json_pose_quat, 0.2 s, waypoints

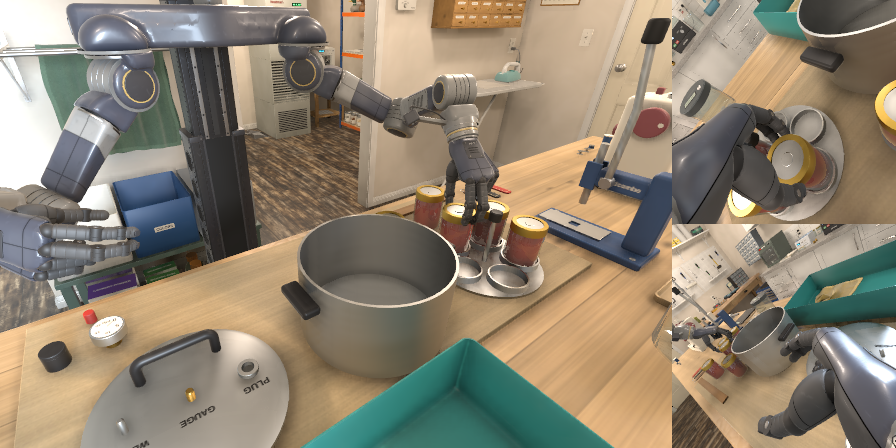R 456 -300 204, -25 91 -34, 96 27 0, 80, tips 15 -1 124, 24 94 125, 6 95 125, -10 40 66, -21 39 60. L 574 282 113, -1 1 -100, -94 33 1, 58, tips 15 -10 124, 24 -83 125, 6 -83 125, -10 -42 56, -22 -41 51. Base. Camera 966 -279 450, -72 48 -50, 55 83 0
{"right": {"position": [0.456, -0.300, 0.204], "rotation": [0.457, -0.495, -0.652, -0.349], "gripper": 0.080, "thumb": [0.015, -0.001, 0.124], "index": [0.024, 0.094, 0.125], "middle": [0.006, 0.095, 0.125], "ring": [-0.010, 0.040, 0.066], "little": [-0.021, 0.039, 0.060]}, "left": {"position": [0.574, 0.282, 0.113], "rotation": [0.000, 0.578, -0.816, -0.004], "gripper": 0.058, "thumb": [0.015, -0.010, 0.124], "index": [0.024, -0.083, 0.125], "middle": [0.006, -0.083, 0.125], "ring": [-0.010, -0.042, 0.056], "little": [-0.022, -0.041, 0.051]}, "base": [0.000, 0.000, 0.000]}

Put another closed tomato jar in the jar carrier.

{"right": {"position": [0.455, -0.300, 0.204], "rotation": [0.456, -0.497, -0.652, -0.346], "middle": [0.006, 0.094, 0.125], "little": [-0.022, 0.040, 0.059]}, "left": {"position": [0.574, 0.283, 0.110], "gripper": 0.043, "thumb": [0.016, -0.031, 0.121], "index": [0.023, -0.072, 0.124], "middle": [0.006, -0.073, 0.123], "ring": [-0.011, -0.042, 0.056], "little": [-0.021, -0.041, 0.051]}, "base": [-0.001, 0.000, 0.000]}
